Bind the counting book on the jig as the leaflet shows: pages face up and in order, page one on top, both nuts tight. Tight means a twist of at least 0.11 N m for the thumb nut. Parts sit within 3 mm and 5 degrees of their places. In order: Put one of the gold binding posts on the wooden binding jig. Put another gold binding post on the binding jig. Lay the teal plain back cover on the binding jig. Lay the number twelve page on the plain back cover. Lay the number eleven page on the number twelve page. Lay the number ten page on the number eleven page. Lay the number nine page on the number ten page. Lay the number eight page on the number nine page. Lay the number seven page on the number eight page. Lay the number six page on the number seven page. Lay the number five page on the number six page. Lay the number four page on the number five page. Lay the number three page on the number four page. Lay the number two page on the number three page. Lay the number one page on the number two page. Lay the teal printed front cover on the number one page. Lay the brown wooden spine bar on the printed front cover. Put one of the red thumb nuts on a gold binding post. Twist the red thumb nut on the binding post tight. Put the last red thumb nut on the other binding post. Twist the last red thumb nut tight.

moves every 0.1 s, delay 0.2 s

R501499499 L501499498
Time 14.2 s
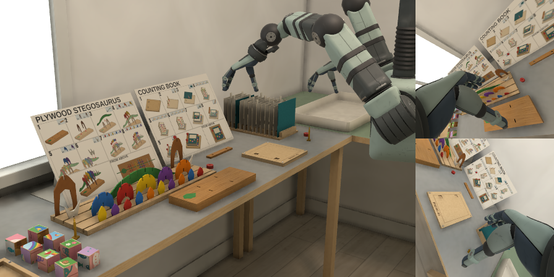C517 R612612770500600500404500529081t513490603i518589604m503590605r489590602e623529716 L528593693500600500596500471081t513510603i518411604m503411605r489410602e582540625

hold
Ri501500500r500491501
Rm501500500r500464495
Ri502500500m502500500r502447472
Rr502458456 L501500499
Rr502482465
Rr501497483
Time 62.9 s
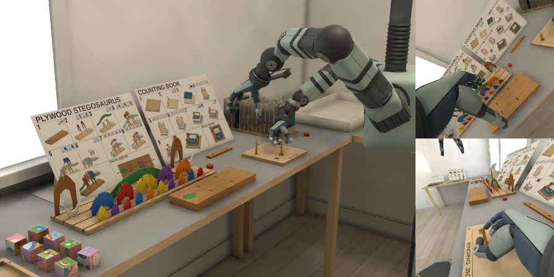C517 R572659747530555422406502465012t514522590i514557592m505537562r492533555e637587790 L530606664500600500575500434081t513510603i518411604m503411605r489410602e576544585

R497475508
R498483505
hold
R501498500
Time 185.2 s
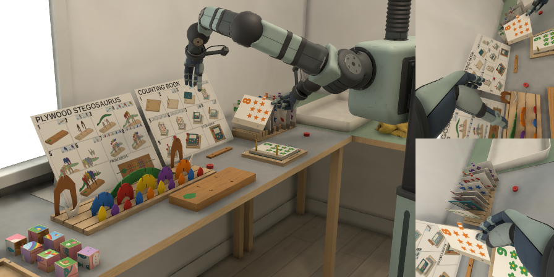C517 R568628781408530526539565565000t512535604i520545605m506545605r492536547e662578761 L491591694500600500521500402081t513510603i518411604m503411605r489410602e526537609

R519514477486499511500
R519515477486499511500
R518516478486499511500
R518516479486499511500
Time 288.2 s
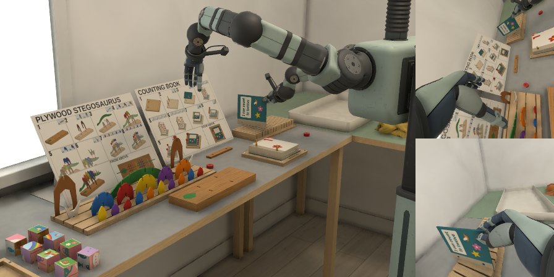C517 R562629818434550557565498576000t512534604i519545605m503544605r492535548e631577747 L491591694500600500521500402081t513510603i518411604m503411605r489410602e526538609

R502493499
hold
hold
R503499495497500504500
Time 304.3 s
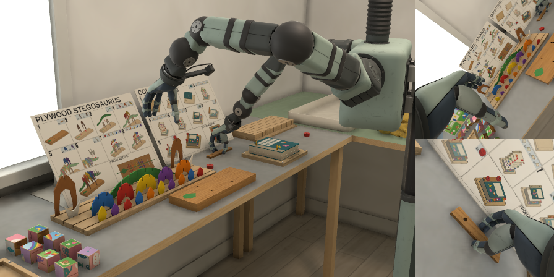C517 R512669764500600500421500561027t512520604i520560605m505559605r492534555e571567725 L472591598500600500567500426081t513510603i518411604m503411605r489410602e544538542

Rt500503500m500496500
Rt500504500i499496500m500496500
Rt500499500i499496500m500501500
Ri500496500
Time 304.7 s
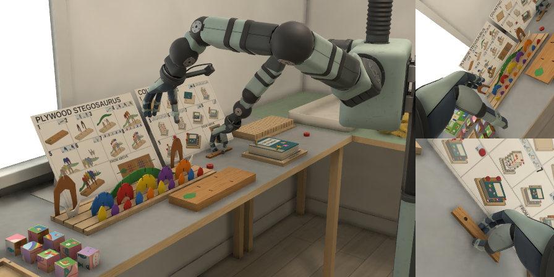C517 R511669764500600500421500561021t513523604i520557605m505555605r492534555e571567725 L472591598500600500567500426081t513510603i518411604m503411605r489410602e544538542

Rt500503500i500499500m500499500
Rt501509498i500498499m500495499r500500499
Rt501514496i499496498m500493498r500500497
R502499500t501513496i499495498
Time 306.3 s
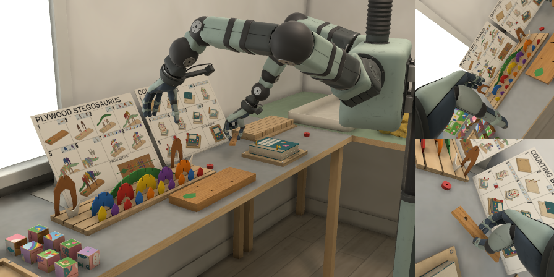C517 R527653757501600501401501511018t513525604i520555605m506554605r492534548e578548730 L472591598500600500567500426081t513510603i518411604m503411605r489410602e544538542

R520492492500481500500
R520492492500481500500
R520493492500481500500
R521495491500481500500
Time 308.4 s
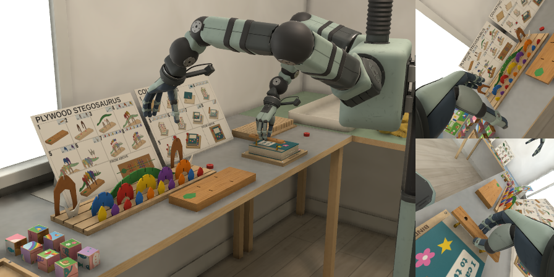C517 R555650744499600500439500421018t513525604i520555605m506554605r491536547e583548736 L472591598500600500567500426081t513510603i518411604m503411605r489410602e544538542

R502505500t501511497m499493496r500501500
R502505500500500501500
R501504500
R501504500
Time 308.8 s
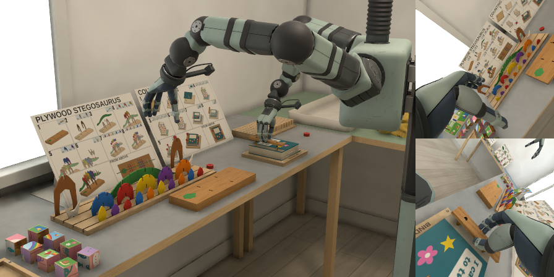C517 R555652745497600499440497420018t513524604i520555605m506554605r491536547e584551738 L472591598500600500567500426081t513510603i518411604m503411605r489410602e544538542

R501505500
R501505500
R501505500
R501505499
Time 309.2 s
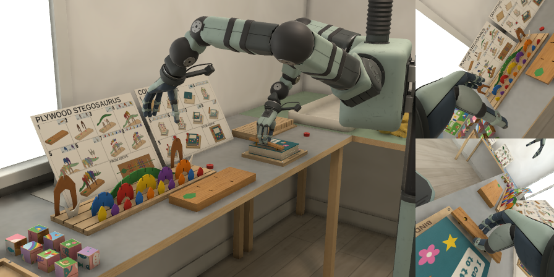C517 R555654745497600499440497420018t513524604i520555605m505554604r491536547e584553739 L472591598500600500567500426081t513510603i518411604m503411605r489410602e544538542

R501504499
R501504500
R501505500
R501505500
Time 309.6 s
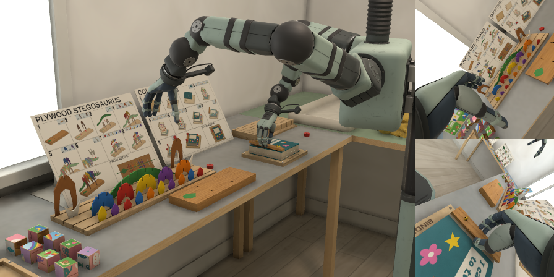C517 R555656745497600499440497420018t513524604i520554605m505554604r491536547e584555739 L472591598500600500567500426081t513510603i518411604m503411605r489410602e544538542

R501499500t500511497m500494498
hold
R501500500
hold
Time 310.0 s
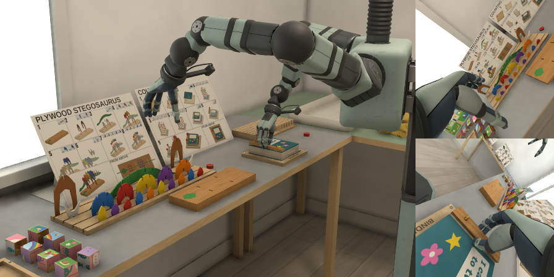C517 R555657745497600499440497420018t513524604i520554605m505554604r491536547e584555740 L472591598500600500567500426081t513510603i518411604m503411605r489410602e544538542

hold
hold
Rt501510498i500496499m500495499
Rt500504499i500498499m500498499
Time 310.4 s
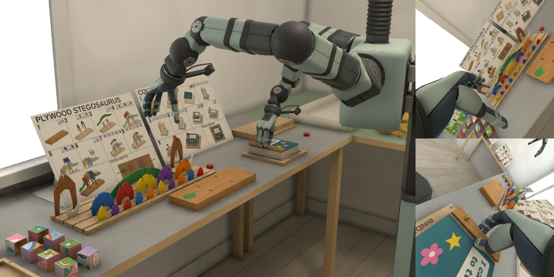C517 R555657745497600499440497420018t512524604i520554605m505554605r491536547e584555740 L472591598500600500567500426081t513510603i518411604m503411605r489410602e544538542

Rt500500499i500501500m500500499
Rt500499500m500501500
Ri500501500m500501500
Rt500499500i500501500m500501500
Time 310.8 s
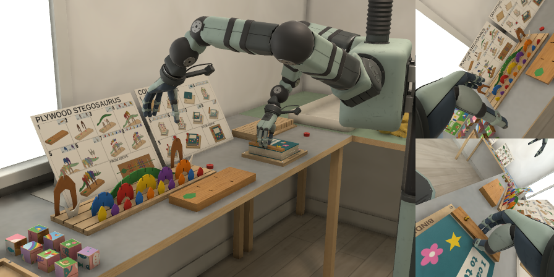C517 R555657745497600499440497420019t512523604i520555605m505555605r491536547e584555740 L472591598500600500567500426081t513510603i518411604m503411605r489410602e544538542

Rt500498500i500502500m500502500
Rt500494500i500506500m500506500r500499502
Rt500494500i500507500m500507500r500498505
Rr501498506
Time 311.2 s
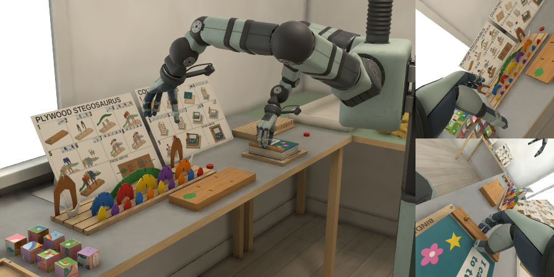C517 R555657745497600499440497420024t512521604i520557605m505557605r491536547e584555740 L472591598500600500567500426081t513510603i518411604m503411605r489410602e544538542

Rt500497500r501499505
hold
R501499500r500500502
R501492500t501499500
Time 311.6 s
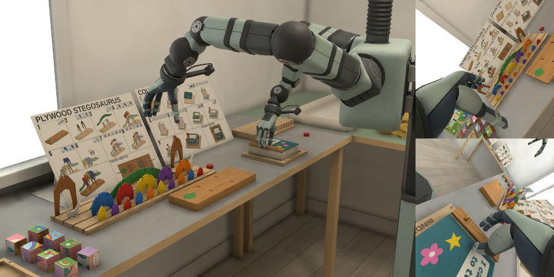C517 R555657745497600499440497420035t512516604i520564605m505563605r492534554e584555740 L472591598500600500567500426081t513510603i518411604m503411605r489410602e544538542

R501483500
R501478500
R501478500
R501486500
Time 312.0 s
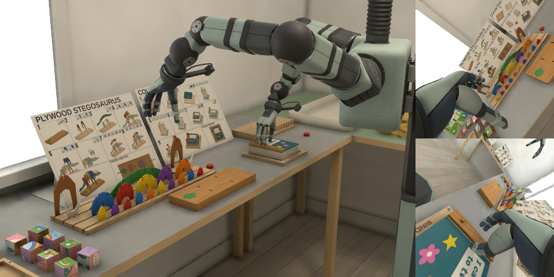C517 R555653745497600499440497420036t513515604i520564605m505563605r492534555e584552739 L472591598500600500567500426081t513510603i518411604m503411605r489410602e544538542

R501494500
hold
R501500500
hold
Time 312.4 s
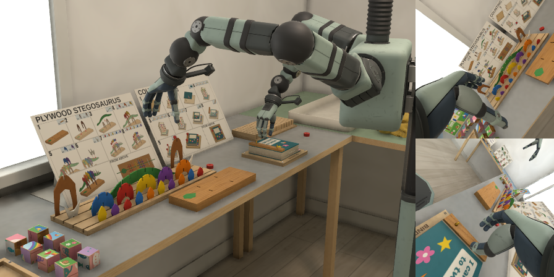C517 R555648745497600499440497420036t513515604i520564605m505563605r492534555e585547738 L472591598500600500567500426081t513510603i518411604m503411605r489410602e544538542

hold
R495495497500503500500
R488492495500507500500
R480494491500512499500
R474499488500516499500
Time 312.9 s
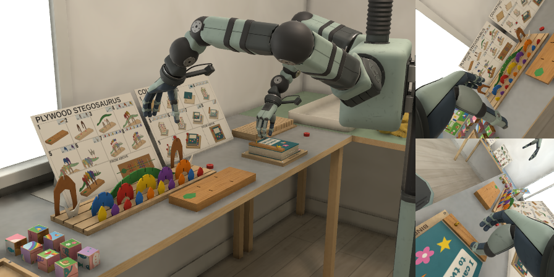C517 R554647744497600499438497421036t513515604i520564605m505563605r492534555e584547737 L472591598500600500567500426081t513510603i518411604m503411605r489410602e544538542

R471502487500517499500
R470503486500518499500
R471504486500518499500
R472505487500517499500
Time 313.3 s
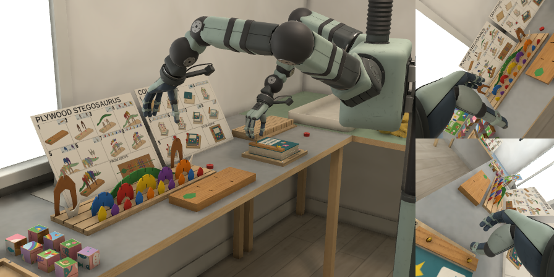C517 R543646740498600499423498437036t513515604i520564605m505563605r492534555e581544732 L472591598500600500567500426081t513510603i518411604m503411605r489410602e544538542

R472506487500517499500
R472507487501518499500
R473508486501518499500
R474508486501518499500
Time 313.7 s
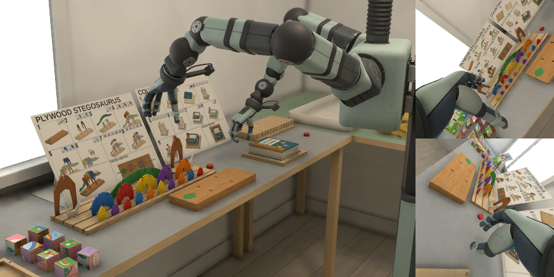C517 R530649734500600499409499460036t513515604i520564605m505563605r492534555e576543726 L472591598500600500567500426081t513510603i518411604m503411605r489410602e544538542

R475509487500518499500
R475509488500518499500
R478510489500518500500
R479510489500517500500
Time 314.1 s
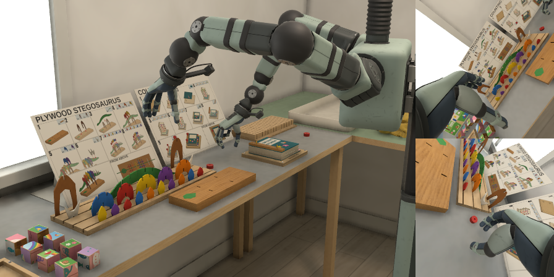C517 R519652729501600500402501483036t513515604i520564605m505563605r492534555e571545717 L471591598500600500567500426081t513510603i518411604m503411605r489410602e544538542

R481509490500517501500
R484509491500517501500
R489508493500514501500
R493505495500509501500
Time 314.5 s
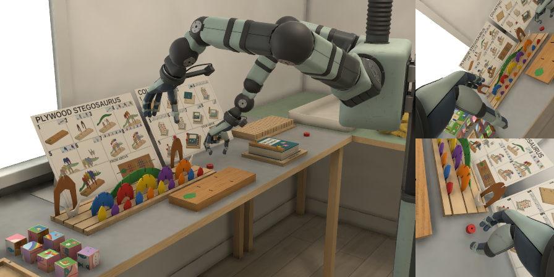C517 R507657724501600499401501513036t513515604i520564605m505564605r492534555e566549710 L471591598500600500567500426081t513510603i518411604m503411605r489410602e544538542

R497502498500505501500
hold
hold
R501499500
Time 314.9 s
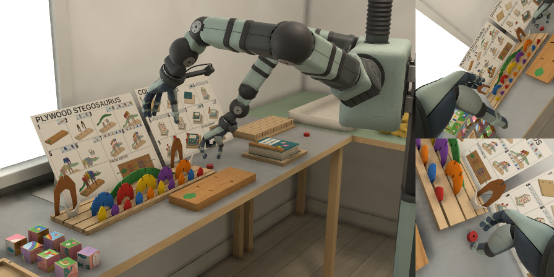C517 R503659721500600499404500528036t513515604i520564605m505564605r492534555e565553706 L471591598500600500567500426081t513510603i518411604m503411605r489410602e544538542

R500501501
R497509505501500499500
R495518508
R497522506
